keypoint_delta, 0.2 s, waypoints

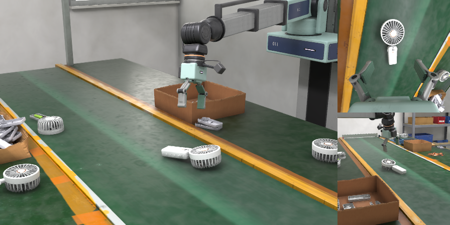R 65 398 1317, -7 95 -30, -57 -28 -77, 96. Camera 558, 0 30 95, 100 1 0

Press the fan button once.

R508495503492499492499496500
